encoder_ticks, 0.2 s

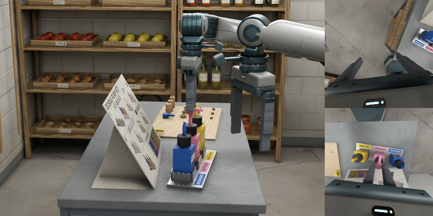R joints 99 27 -86 91 -82 98 98, 639 -118 216, -1 0 -100, 56 83 0, 24. L joints 107 42 -94 82 -79 99 -139, 675 312 254, 0 0 -100, 0 -100 0, 128. Torso joints 709. Base. Camera 1323 1401 679, -35 -90 -27, -93 36 0
3173,2355,1067,3079,1116,3160,3167,24,3260,2528,980,2985,1150,3171,463,128,709,0,0,2048

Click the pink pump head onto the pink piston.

3172,2355,1067,3079,1115,3159,3167,0,3260,2528,980,2986,1150,3170,463,128,709,0,0,2048
